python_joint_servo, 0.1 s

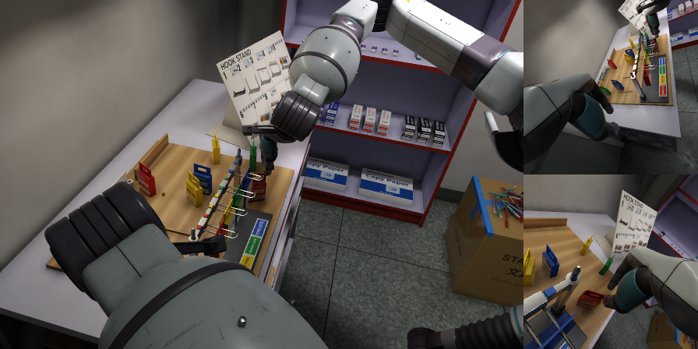R joints 135 39 -117 121 71 -103 148, 645 -196 131, 3 -4 -100, 37 -93 5, 5, tips 21 40 154, 24 76 155, 9 55 93. L joints 134 69 -101 103 112 -59 -26, 710 332 253, 0 0 -100, -57 82 0, 11, tips 21 -36 153, 23 -81 155, 9 -54 93. Torso joints 421. Base. Camera 482 660 756, 16 -78 -60, -96 -26 8
right.servo_j([2.362, 0.675, -2.041, 2.106, 1.245, -1.800, 2.585])
right.gripper.move(0.005)
right.move_thumb(0.021, 0.040, 0.154)
right.move_index(0.024, 0.076, 0.155)
right.move_middle(0.009, 0.055, 0.093)
left.servo_j([2.345, 1.212, -1.760, 1.790, 1.948, -1.023, -0.459])
left.gripper.move(0.011)
left.move_thumb(0.021, -0.036, 0.153)
left.move_index(0.023, -0.081, 0.155)
left.move_middle(0.009, -0.054, 0.093)
torso.move(0.421)
base.move(0.000, 0.000, 0.000)

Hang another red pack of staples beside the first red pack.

right.servo_j([2.353, 0.674, -2.045, 2.107, 1.237, -1.796, 2.589])
right.gripper.move(0.000)
right.move_thumb(0.021, 0.045, 0.154)
right.move_index(0.025, 0.072, 0.155)
right.move_middle(0.009, 0.055, 0.092)
left.gripper.move(0.012)
left.move_thumb(0.022, -0.035, 0.153)
